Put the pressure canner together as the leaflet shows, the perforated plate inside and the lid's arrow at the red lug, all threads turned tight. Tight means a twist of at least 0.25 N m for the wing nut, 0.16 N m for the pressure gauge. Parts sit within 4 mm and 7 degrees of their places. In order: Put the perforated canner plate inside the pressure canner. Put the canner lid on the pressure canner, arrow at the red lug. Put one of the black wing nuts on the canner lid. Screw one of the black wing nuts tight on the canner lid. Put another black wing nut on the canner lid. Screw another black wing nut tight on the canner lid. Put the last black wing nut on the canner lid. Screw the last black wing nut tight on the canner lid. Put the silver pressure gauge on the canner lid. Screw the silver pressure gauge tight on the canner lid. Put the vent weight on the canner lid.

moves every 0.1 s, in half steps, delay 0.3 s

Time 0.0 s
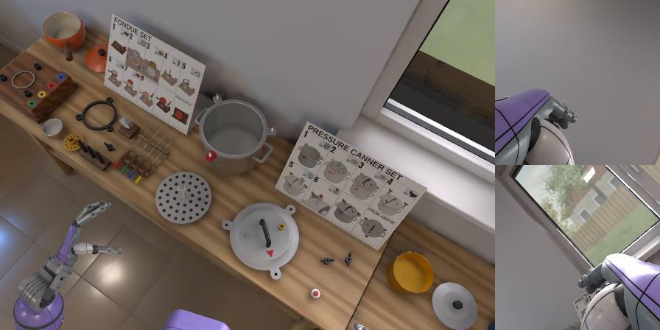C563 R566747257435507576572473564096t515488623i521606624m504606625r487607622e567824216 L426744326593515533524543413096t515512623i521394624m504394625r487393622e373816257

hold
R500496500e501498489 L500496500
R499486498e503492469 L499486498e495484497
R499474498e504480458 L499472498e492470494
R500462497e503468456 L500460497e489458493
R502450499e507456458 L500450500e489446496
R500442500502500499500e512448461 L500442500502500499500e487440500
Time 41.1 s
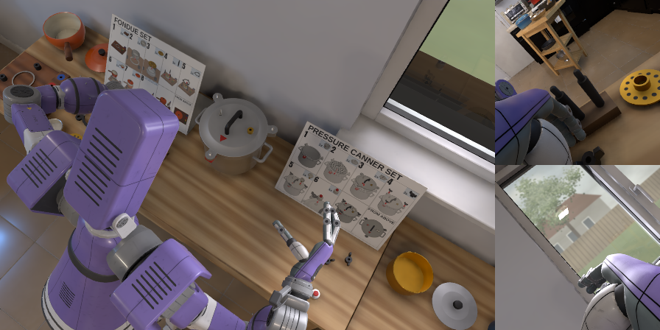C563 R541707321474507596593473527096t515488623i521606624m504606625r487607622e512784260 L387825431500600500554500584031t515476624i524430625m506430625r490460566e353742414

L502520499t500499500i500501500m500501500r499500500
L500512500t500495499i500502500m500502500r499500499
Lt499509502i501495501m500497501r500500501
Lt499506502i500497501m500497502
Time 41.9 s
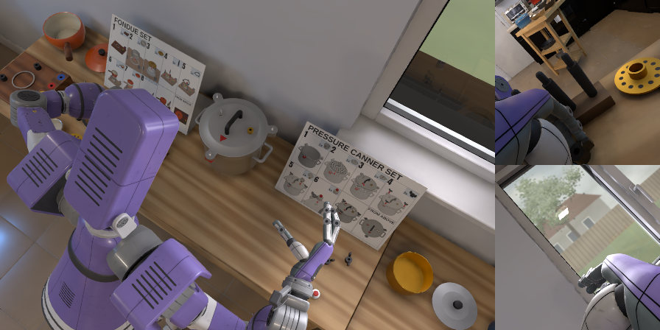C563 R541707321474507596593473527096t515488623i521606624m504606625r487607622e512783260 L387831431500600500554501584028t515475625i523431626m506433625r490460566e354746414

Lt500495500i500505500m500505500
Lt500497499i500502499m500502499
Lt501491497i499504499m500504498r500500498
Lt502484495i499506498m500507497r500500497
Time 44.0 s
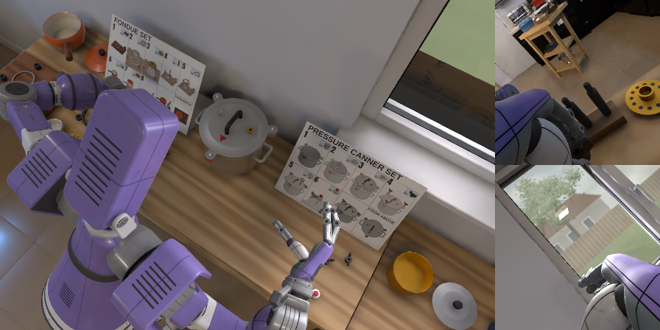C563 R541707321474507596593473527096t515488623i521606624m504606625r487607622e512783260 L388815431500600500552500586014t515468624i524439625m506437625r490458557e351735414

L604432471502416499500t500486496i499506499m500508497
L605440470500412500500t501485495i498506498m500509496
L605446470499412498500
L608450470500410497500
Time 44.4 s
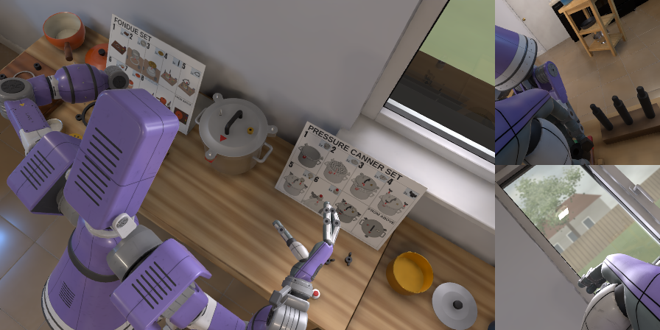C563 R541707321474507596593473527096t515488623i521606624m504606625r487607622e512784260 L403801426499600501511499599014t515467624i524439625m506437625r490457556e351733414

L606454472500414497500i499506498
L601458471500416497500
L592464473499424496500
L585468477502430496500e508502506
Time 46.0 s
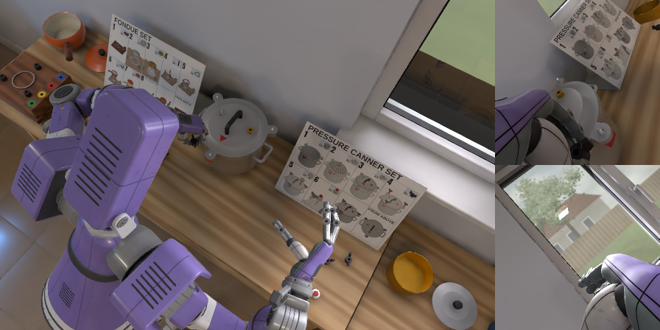C563 R541707321475507596593473527096t515488623i521606624m504606625r487607622e512783260 L476777406499600502408500461014t515467624i523439625m506437625r490457556e393757424

Lt500488497i499505499m500508497
Lt500490497i500503499m500507497
hold
L500502500
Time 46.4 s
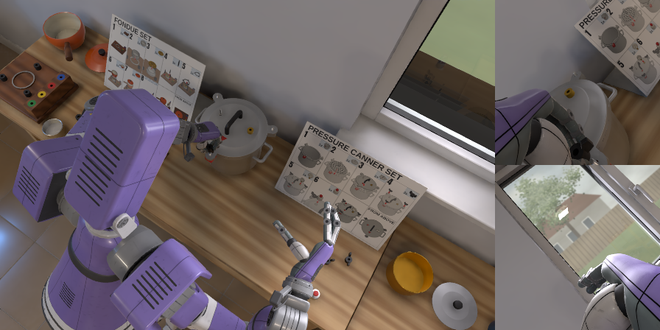C563 R540707321474507596593473527096t515488623i521606624m504606625r487607622e512783260 L483781404500600502419501441014t515467624i523439625m506437625r490457556e402761422

L500508500
L499516498
L499520498500500497500
L499518498
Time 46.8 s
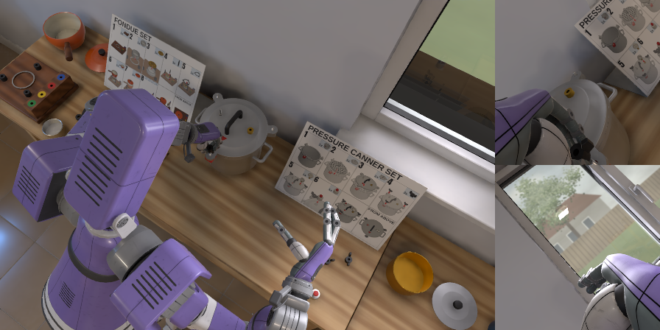C563 R541707321474507596593473527096t515488623i521606624m504606625r487607622e512783260 L484781404500600503419501441014t514468624i524439625m506437625r490457556e402762422

L500514500t501488497i499504499
L500512500m500508497
L500508500t501488496
Lt501487496
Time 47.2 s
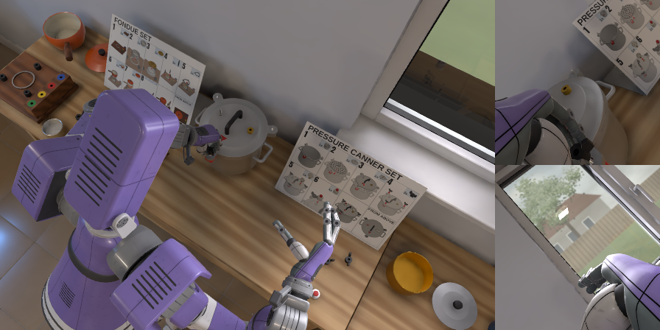C563 R541707321474507596593473527096t515488623i521606624m504606625r487607622e512784260 L483784403501600503419502441014t514468624i524439625m506437625r490457556e400763421

L500500500
hold
hold
L500506500
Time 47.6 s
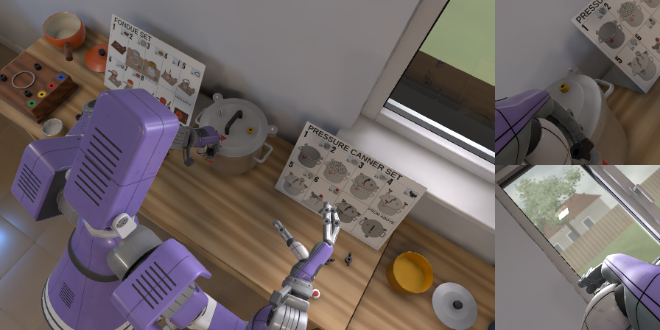C563 R541707321474507596593473527096t515488623i521606624m504606625r487607622e512783260 L483786403501600503419502441014t515467624i524439625m507437625r490457556e400764421

L500512500500504500500
L500510500500524500500
L500504500500548500500e456474513
L498502501498574501500
L497502500498592501500t500489497
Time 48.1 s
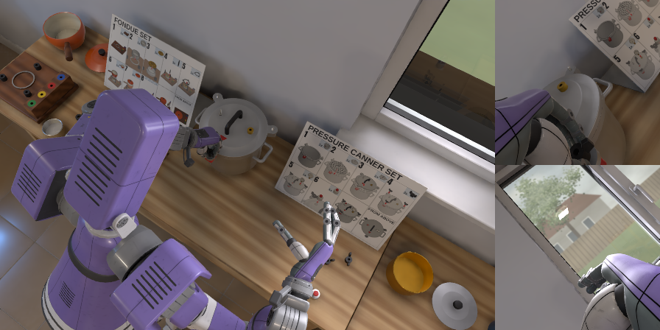C563 R541707321474507596593473527096t515488623i521606624m504606625r487607622e512784260 L483787403501600503415502447014t515467624i524439625m507437625r490457556e398764421

L497502500499598498500t500487496i499505499
L497502503499598498500t500486495i499506498m499509496
L497502503499592498500t500485495
L498502501499578498500t499485495i499507498
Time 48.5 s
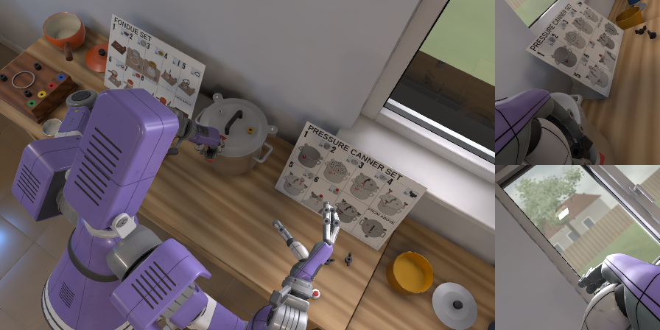C563 R541707321474507596593473527096t515488623i521606624m504606625r487607622e512783260 L483787403502600502400501504014t516467624i524439625m506437625r490457556e388756424

L500500500500550500500
hold
L499500498500504500500
hold
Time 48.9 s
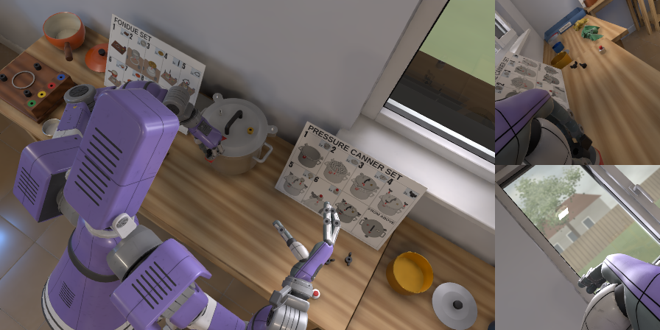C563 R541707321474507596593473527096t515488623i521606624m504606625r487607622e512784260 L483787404503600500416502554013t516467624i524439625m505438625r490457556e391753425

hold
Lt498489496i499505498m500507497
Lt499496499i500502499m500502499
Lt500501500i500499500m500499500
L500500500t500501500i500499500m500499500
Lt500502500i500498500m500498500
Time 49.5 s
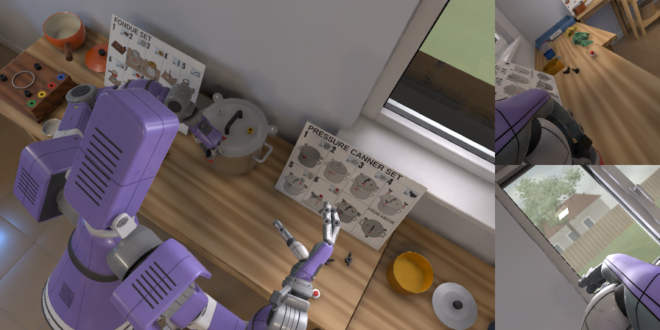C563 R541707321474507596593473527096t515488623i521606624m504606625r487607622e512783260 L483787404503600500417502556015t516468624i524438625m505437625r490457556e391753425

Lt500502500i500497500m500498500
Lt500506500i500494500m500494500r500501502
Lt500511500i500489500m500489500r500501505
Lt499514500i500486500m501487500r500501505
Lr500501505
Lm501496500r500501505
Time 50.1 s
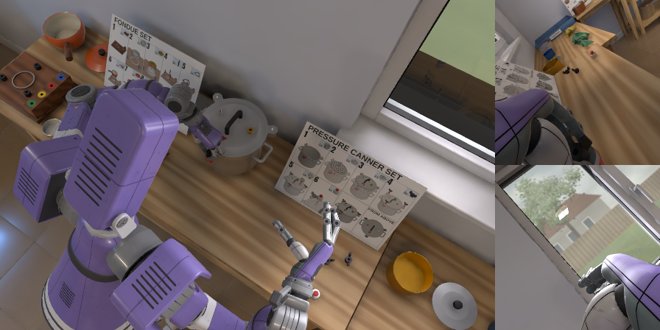C563 R541707321474507596593473527096t515488623i521606624m504606625r487607622e512783260 L483787404503600500417502556030t516475624i524431625m505429625r490458558e391753425

Lr500501504
Lt500501500r500501503
hold
L503498500
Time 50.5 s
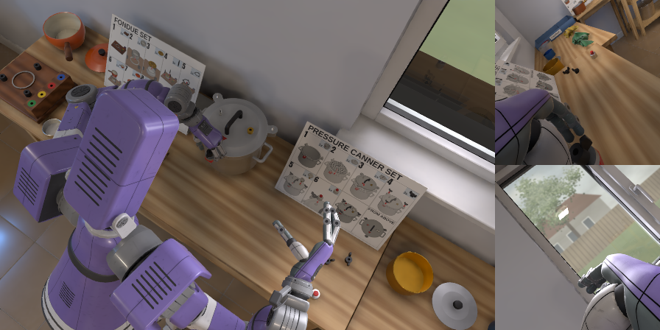C563 R541707321474507596593473527096t515488623i521606624m504606625r487607622e512783260 L483787404503600500417502556049t515485624i524421625m506421625r490459564e391753425

L521488506501500504500
L540480511501500507500
L549484509499498506500
L547492500
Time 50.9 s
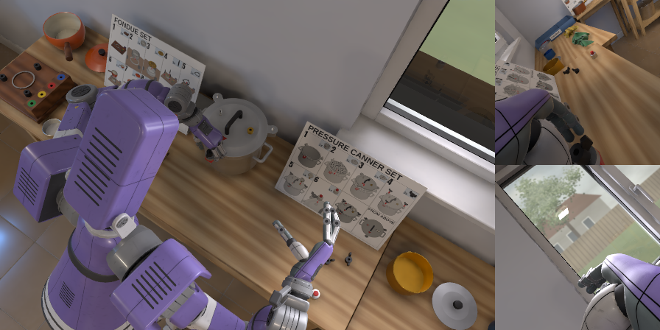C563 R540706321474507596593473527096t515488623i521606624m504606625r487607622e512783260 L485786405501600501417501556050t515485624i524421625m506421625r490460566e393753426

L541498487500498500500
L535498473502496499500
L522500464502496499500t499497500
L508500457499496498500t499495500
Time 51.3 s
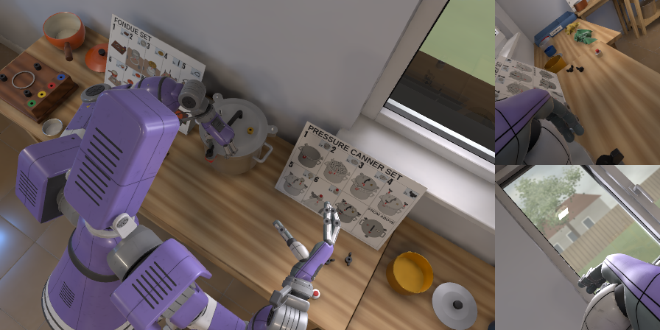C563 R540707321474507596593473527096t515488623i521606624m504606625r487607622e512783260 L493784404499600500416499555053t516488624i524420625m506421625r490460566e404753426

L488502458499494498500
L475502464500494500500t502494500
L461502478500494500500t504495500
L456502495500494500500t505497500
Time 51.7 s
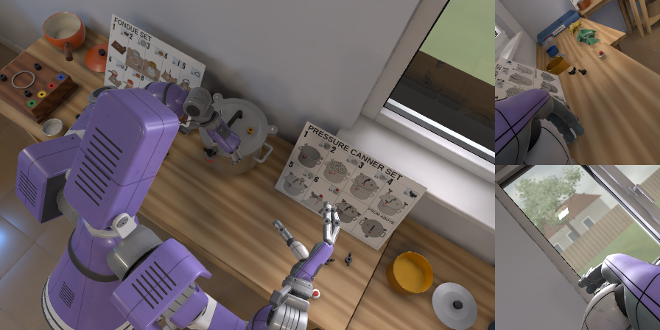C563 R541707322474507596593473527096t515488623i521606624m504606625r487607622e512783260 L496784397500600500415500552052t511488624i524420625m506421625r490460566e406754425

L457502515500492500500t505500501
L465502529500492500500t504503501
L478502539498492501500t503505501
L493502545498490501500t501507500
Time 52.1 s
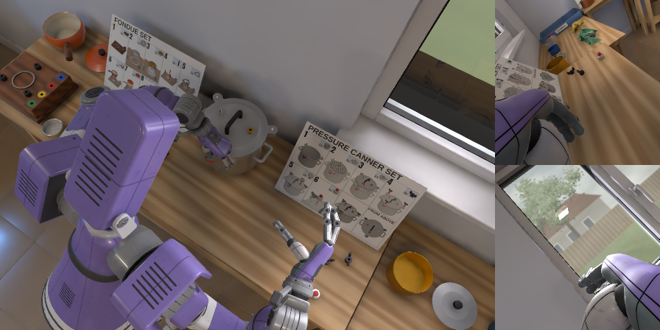C563 R541707321474507596593473527096t515488623i521606624m504606625r487607622e512783260 L488784395500600501412500548044t515479624i524420625m506421625r490460566e398754425

L513502547500490500500t499507500
L528500539500490500500t497507500
L539498525500492500500t495505500
L545500510502492499500t494503500
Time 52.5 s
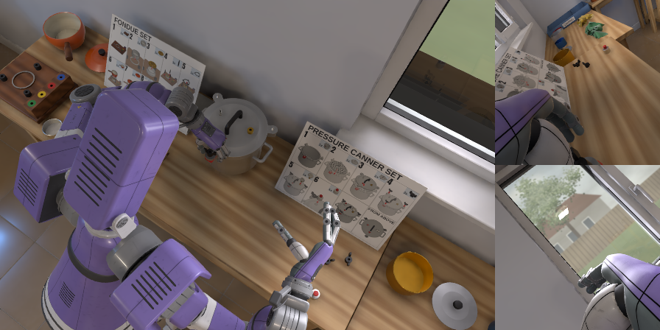C563 R541707321474507596593473527096t515488623i521606624m504606625r487607622e512783260 L486785404500600500409500542048t520483624i524420625m506421625r490460566e394753426

L545500491502490499500t494500500
L538500477500488500500t495497500e536500499
L523500465500490500500t496495500
L511500460502490499500t498493500
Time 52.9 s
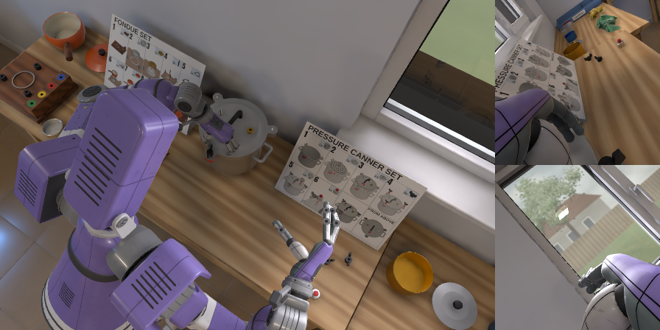C563 R540707321474507596593473527096t515488623i521606624m504606625r487607622e512783260 L494785406500600500407500536056t516492625i524420625m506421625r490460566e401754425

L492500460500490500500t501492500
L476500465500488500500t504492500
L462502477500488500500t506493500
L457502492500488500500t507497500
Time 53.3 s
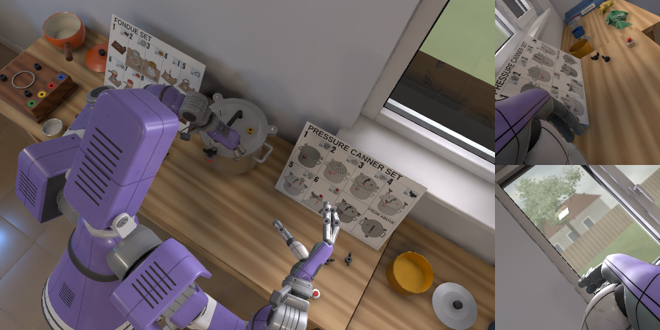C563 R541707322474507596593473527096t515488623i521606624m504606625r487607622e512783260 L496785398500600500404499528051t509487624i524420625m506421625r490460566e405755425

L456502513498488501500t506501500
L462502529500488500500t504504500
L475502539500488500500t502507500
L491502546500488500500t500508501
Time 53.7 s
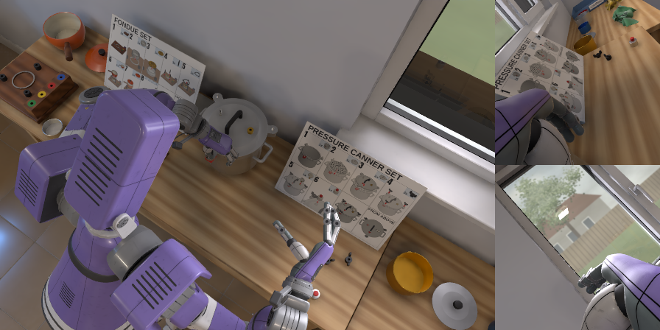C563 R541707321474507596593473527096t515488623i521606624m504606625r487607622e512784260 L489785397500600501402500520043t515479624i524420625m506421625r490460566e397755425

L510500546500488500500t498507501
L523502541500488500500t496506500
L536500527500488500500t495504500
L543500514500488500500t494501500
